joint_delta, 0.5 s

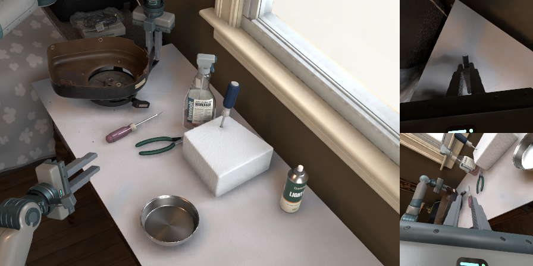R joints 52 22 -64 131 -139 47 -86, 471 175 151, 24 94 -25, 26 -31 -92, 25. L joints 99 88 -97 75 87 -90 -109, 448 786 62, 1 5 -100, 99 -11 1, 15. Torso joints 495. Camera 874 -690 1160, -12 72 -69, 97 23 7

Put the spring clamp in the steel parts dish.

R481667580604523493549500 L529465543520493469734485
